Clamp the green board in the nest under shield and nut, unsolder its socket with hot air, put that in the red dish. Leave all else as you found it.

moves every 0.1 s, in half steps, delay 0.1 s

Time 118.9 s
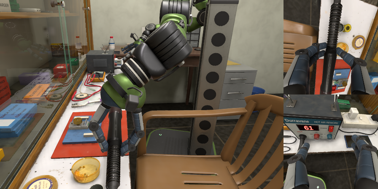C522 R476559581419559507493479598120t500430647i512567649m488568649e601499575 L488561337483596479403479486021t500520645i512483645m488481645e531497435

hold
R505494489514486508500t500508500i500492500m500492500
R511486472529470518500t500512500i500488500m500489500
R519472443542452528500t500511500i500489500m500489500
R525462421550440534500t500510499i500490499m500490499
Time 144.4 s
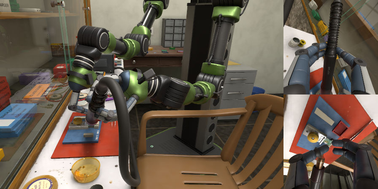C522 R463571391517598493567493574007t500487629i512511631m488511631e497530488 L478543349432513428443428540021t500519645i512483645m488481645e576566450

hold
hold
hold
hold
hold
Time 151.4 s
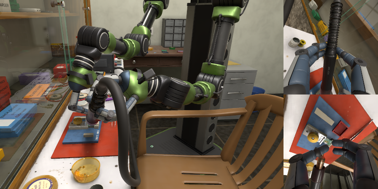C522 R463571391517598493567493574007t500487629i512511631m488511631e497530488 L478543349432513428443428540020t500519645i512483645m488481645e576566450

hold
hold
hold
hold
hold
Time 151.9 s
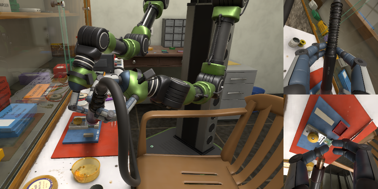C522 R463571391517598493567493574007t500487629i512511631m488511631e497530488 L478543349432513428443428540020t500519645i512483645m488481645e576566450

hold
hold
hold
hold
hold
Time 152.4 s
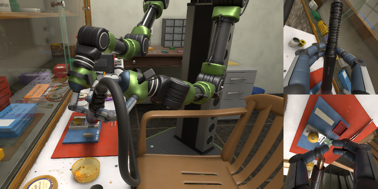C522 R463571391517598493567493574007t500487629i512511631m488511631e497530488 L478543349432513428443428540020t500519645i512483645m488481645e576566450

hold
hold
hold
hold
hold
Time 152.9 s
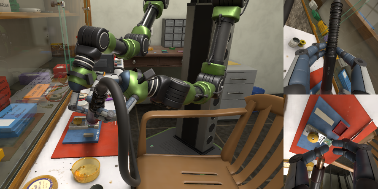C522 R463571391517598493567493574007t500487629i512511631m488511631e497530488 L478543349432513428443428540020t500519645i512483645m488481645e576566450

hold
hold
hold
hold
hold
hold
hold
Lt500471486m500527487
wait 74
L499496502
L499498502
hold
L499498502
hold
hold
hold
Li500520492
hold
hold
hold
hold
L501496503
hold
hold
hold
hold
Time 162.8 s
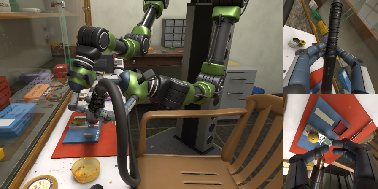C522 R463571391517598493567493574007t500487629i512511631m488511631e497530488 L478543348432513428443428540020t500519645i512483645m488481645e576566450

hold
hold
hold
hold
hold
hold
hold
hold
hold
hold
hold
hold
hold
hold
hold
hold
hold
hold
hold
hold
hold
hold
hold
hold
hold
hold
hold
hold
hold
hold
hold
hold
hold
hold
hold
hold
hold
hold
hold
hold
hold
hold
hold
hold
hold
hold
hold
hold
hold
Lm500528486
hold
hold
hold
hold
hold
hold
hold
hold
hold
hold
hold
hold
hold
hold
L499496502
L498498499
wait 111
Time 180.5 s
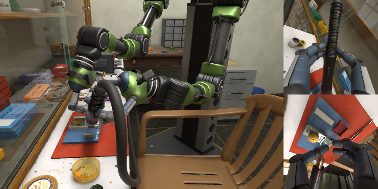C522 R463571391517598493567493574007t500487629i512511631m488511631e497530488 L477543348432513428443428540020t500519645i512483645m488481645e576565450

hold
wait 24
R502510486500502500500 L506486492
R504520471 L507478484
R504528467 L508478482
R505526476
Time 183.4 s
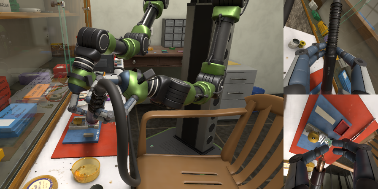C522 R463572389518598493567493573007t500487629i512511631m488511631e497528486 L478542347432513428443428540020t500519645i512483645m488481645e575565449

R501522487
R501518498
R499512502 L500494504
R500508504
R501504503
